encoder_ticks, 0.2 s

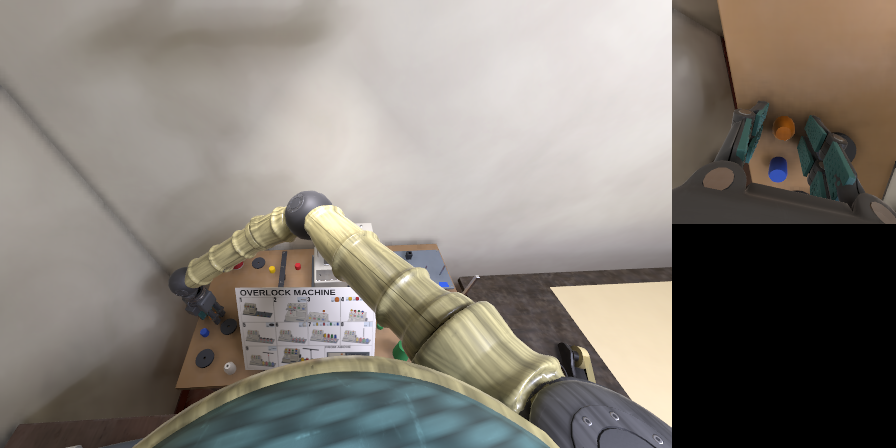R joints 81 -16 54 67 94 56 -65, 628 341 22, 0 0 -100, -50 -87 0, 51. Torso joints 834. Base. Head -13 46. Camera 129 -18 924, 68 -16 -72, -22 -97 0
2964,1871,2667,2814,3117,2685,1305,51,834,0,0,2048,1901,2570

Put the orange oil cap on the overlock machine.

2963,1871,2667,2813,3117,2686,1304,14,834,0,0,2048,1901,2570
